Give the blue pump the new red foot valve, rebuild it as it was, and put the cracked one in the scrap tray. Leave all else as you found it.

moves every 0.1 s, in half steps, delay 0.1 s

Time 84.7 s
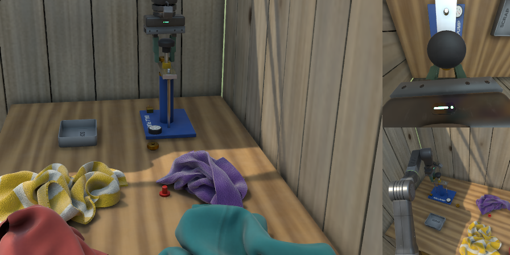C522 R484601630500600500401500486034e399527596

R499498498500604500500
R499498498500594500490
R499498498500562500500
R499498498
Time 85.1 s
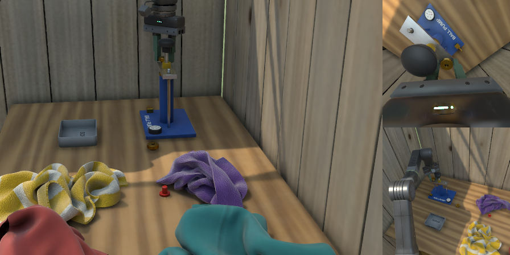C522 R484601630499600500417500556034e400527596

R497498499502466499500
R499498496502416499500
R499498496500394500500
R499498496499390498495
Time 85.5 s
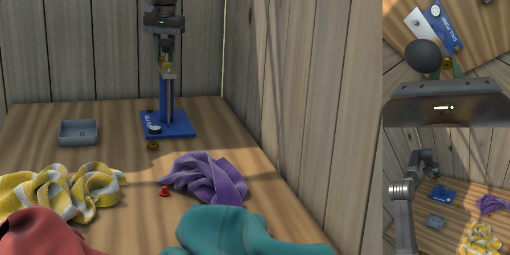C522 R484601630499600500403499523028e400527596

R499498498500388500500
R499498498500390500500
R499498498500396500500
R499498498500406500510
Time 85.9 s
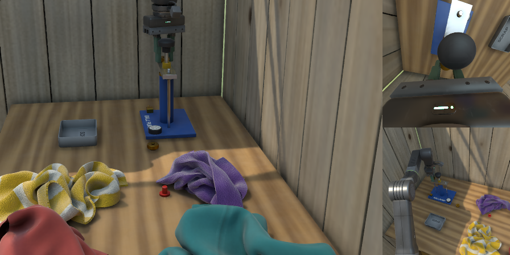C522 R484601630500600500417500444027e399527596

R498498497500436500507
R498498497500468500500
hold
R498498497500498500500
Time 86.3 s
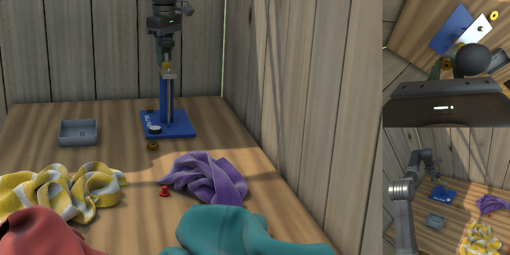C522 R484601630500600500446500416027e399527596

hold
hold
hold
hold
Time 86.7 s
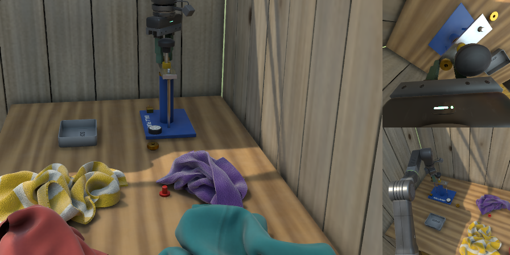C522 R484601630500600499446500416034e399527596

hold
R499498498500546500500
R499498498500592500500
R499498498502610499500
R499498498502610499500
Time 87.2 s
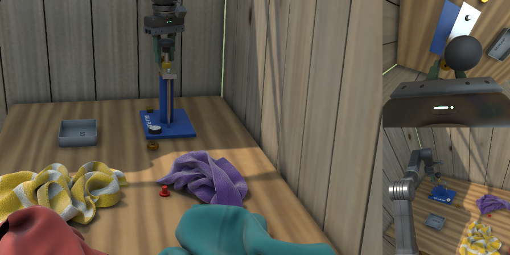C522 R484601630500600499415499447034e400527596

R498496497500610500500
R496498498500610500500
R497498499500604500500
R499498498500592500490
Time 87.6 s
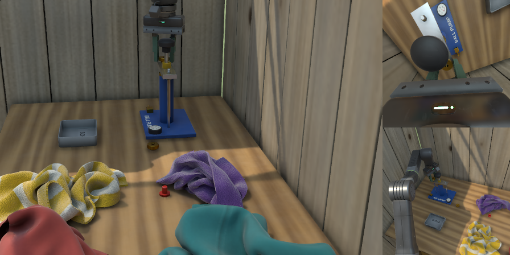C522 R484601630500600500404500527034e399527596

R499498498500562500500
hold
R498498497500466500500
R499498496502416499500
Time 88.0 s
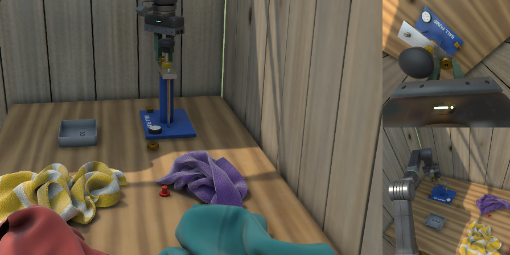C522 R484601630499600500417500556027e400527596

R499498496502394499500
R498498497500390500496
R498498497500388500500
R498498497500390500500
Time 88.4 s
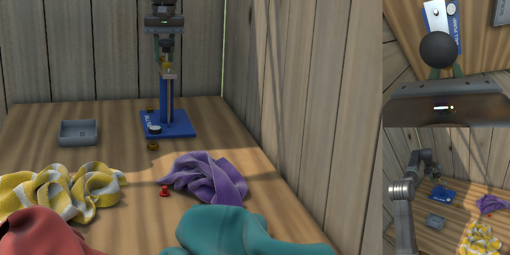C522 R484601630500600500402500482027e399527596

R499498496500396500500
R499498496500406500510
R499498496499436498507
R499498496499476498500
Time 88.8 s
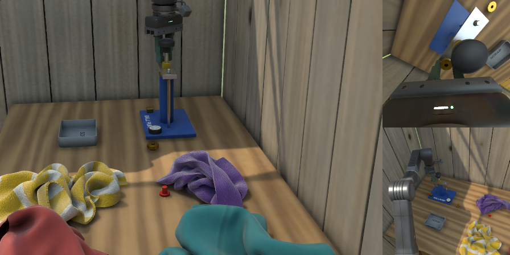C522 R484601630500600500439500421027e399527596

R499498496500534500500
R499498498500584500500
R497498499500608500500
R497498499500612500500
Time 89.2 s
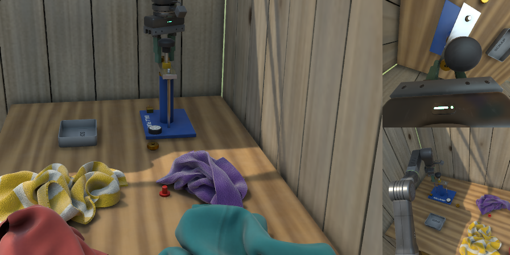C522 R484601630500600500415500447034e400527596

R499498498500610500500
R499498498500608500500
R498498497500604500500
R498496497500594500490
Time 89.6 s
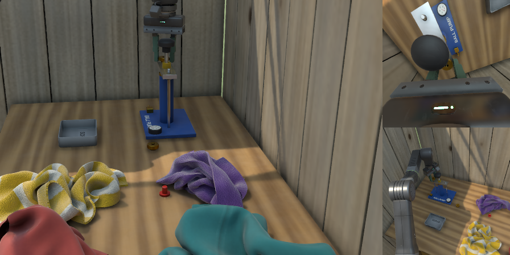C522 R484601630499600500403499526034e400527596

R499496498501564497500
R499498498501524497500
R497498499500464500500
R498498497500414500500
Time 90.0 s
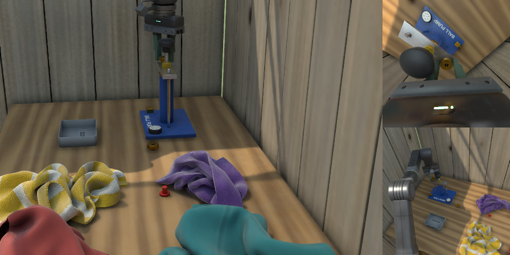C522 R484601630500600500418500557028e399527596

R499498496500394500500
R499498496500390500500
R498498497500390500496
R498500497500392500500
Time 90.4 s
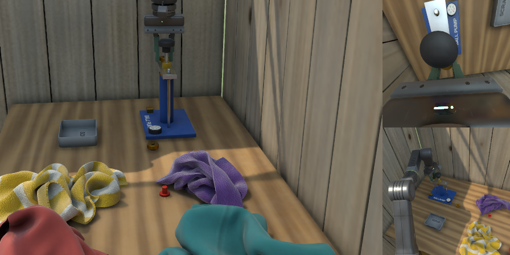C522 R484601630500600500402500481027e399527596

R498500497500396500500
R498500497500406500510
R499498496500436500507
R499498496500468500500
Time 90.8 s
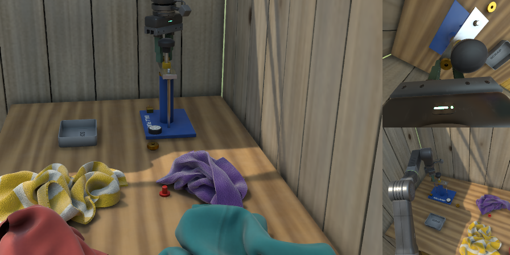C522 R484601630500600500439500421027e399527596

R499498496500488500500
hold
hold
R497498499
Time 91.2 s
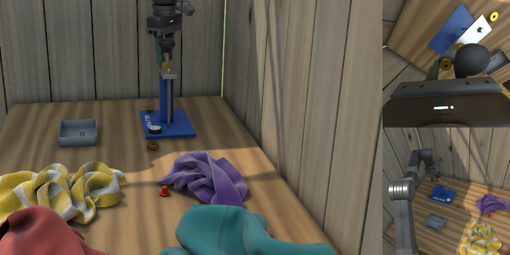C522 R484601630500600500446500416034e399527595

hold
hold
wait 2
R499498498500546500500
R499498498500592500500
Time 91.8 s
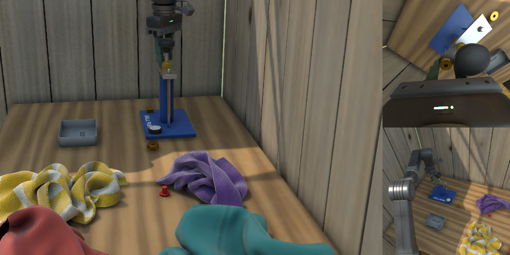C522 R484601630500600500446500416034e399527595

R499498498500610500500
R498498497500610500500
R498498497500610500500
R499498498500610500500
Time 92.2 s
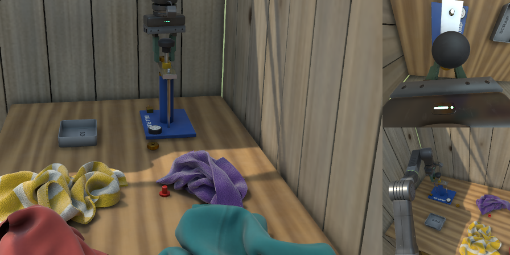C522 R484601630500600500403500475034e400527596

R499498498500604500500
R499498498500594500490
R498498497500564500500
hold
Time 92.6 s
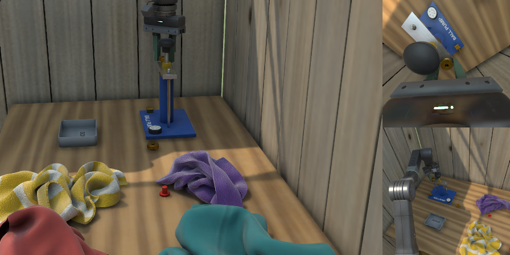C522 R484601630499600500414499551034e400527596

R497498499499464498500
R501498497501414497500
R499498498502394499500
R499498496500390500496
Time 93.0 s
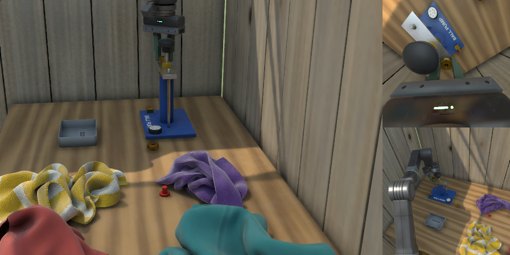C522 R484601630500600500405500533027e399527596

R498498497500390500500
R498498497500390500500
R498498497500394500500
R498498497500406500510
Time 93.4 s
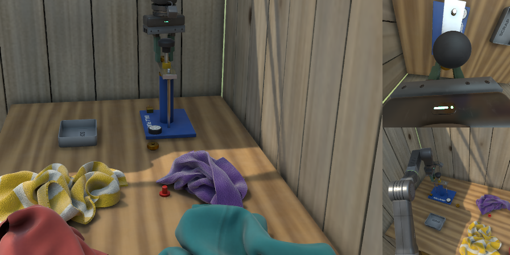C522 R484601630500600500412500452027e399527596

R498498497500438500507
hold
R498498497500534500500
R498498497500584500500
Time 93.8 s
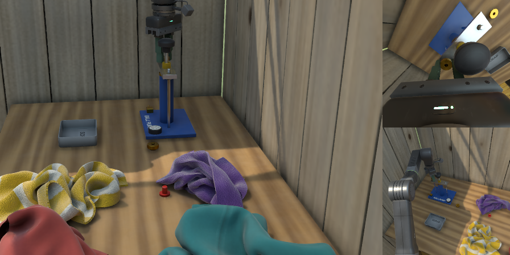C522 R484601630500600500443500418028e399527596

R499498498500608500500
R499498498500610500500
R499498498500610500500
R499496498500610500500
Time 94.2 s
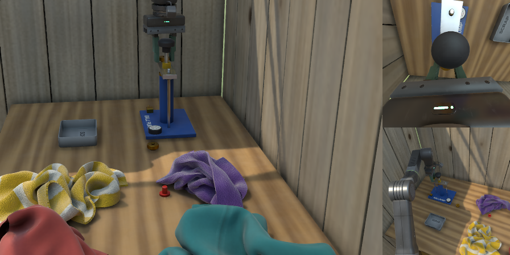C522 R484601630500600500403500475034e399527596

R499498498500604500500
R499498498500594500490
R498498497500564500500
hold
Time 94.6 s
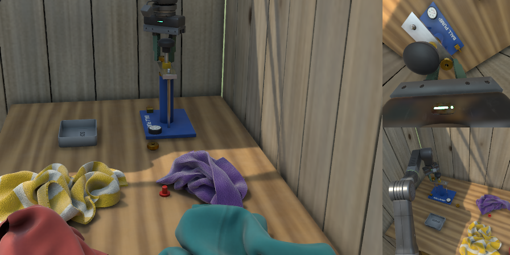C522 R484601630499600500414500551034e400527596

R499498498502464499500
R499498498502414499500
R501498497499394498500
R499498498499390498500
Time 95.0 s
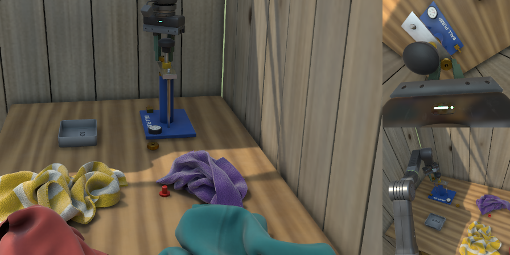C522 R484601630499600500405499533027e400527596

R499498498500390500496
R499498498500390500500
R499498498500394500500
R498498497501406502510
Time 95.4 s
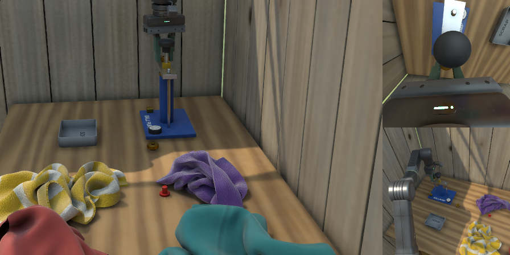C522 R484601630500600499417500444027e399527596

R498498497500438500507
R498498497500468500500
hold
hold
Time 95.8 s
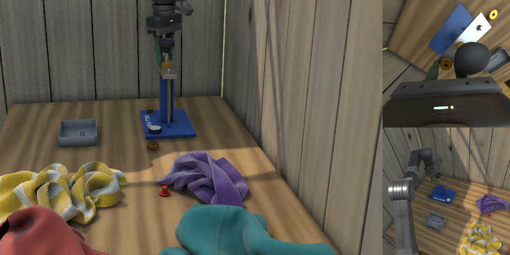C522 R484601630500600500445500416037e399527596

hold
hold
hold
R499498498500546500500
R499498498500592500500
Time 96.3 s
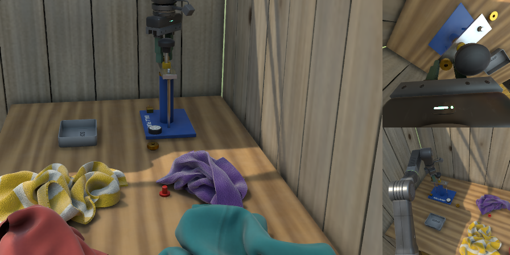C522 R484601630500600500446500416034e399527596

R499498498500608500500
R498498497502610499500
R498498497502610499500
R499496498500610500500
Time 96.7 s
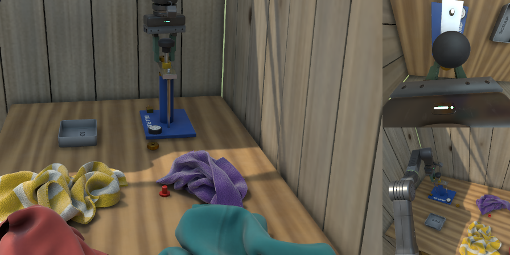C522 R484601630500600500403500476034e400527596

R499498498500604500500
R499498498500594500490
R496498498500564500500
R499498498500524500500
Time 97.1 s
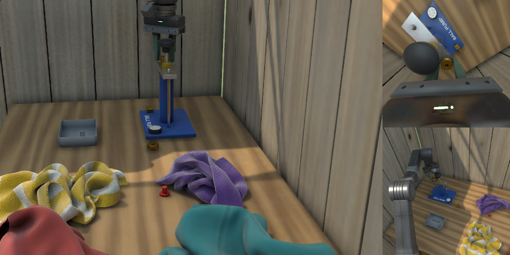C522 R484600630500600500414500551034e400527596

R499498498500464500500
R501498497499414498500
R501498497502394499500
R499498498500390500496
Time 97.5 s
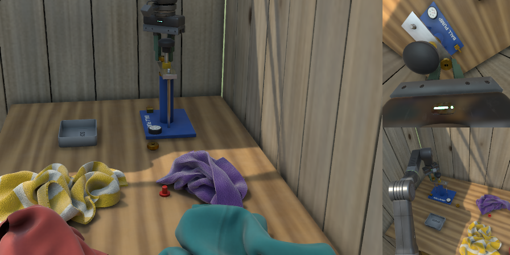C522 R484601630500600499406500533027e400527596

R498498497500388500500
R498498497500390500500
R499498496500396500500
R498498497500406500510
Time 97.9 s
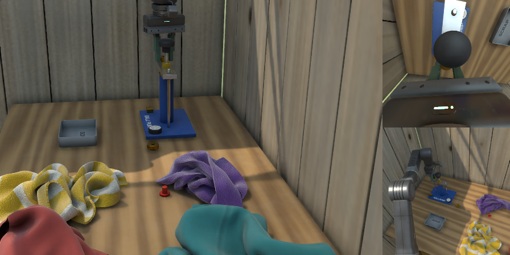C522 R484601630500600500412500452027e399527596

R498498497500436500507
R498498497500476500500
R498498497500536500500
R499496498500586500500
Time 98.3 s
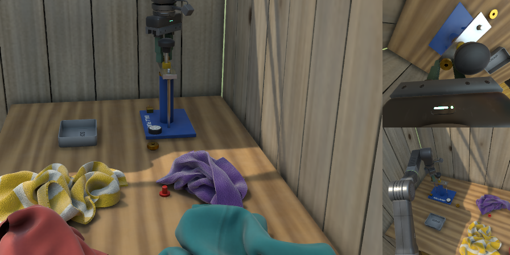C522 R484601630500600500440500420034e399527596

R499498498500606500500
R499498498500610500500
R498498497500610500500
R498498497502610499500
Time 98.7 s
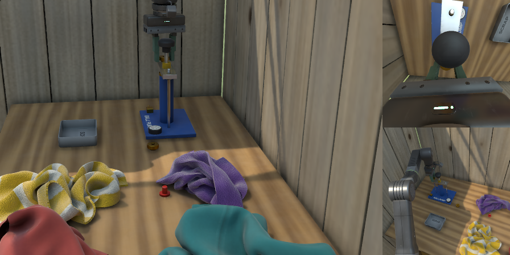C522 R484600630500600499403499476034e400527596

R499498498502604499500
R499498498500592500490
R499498498500562500500
hold
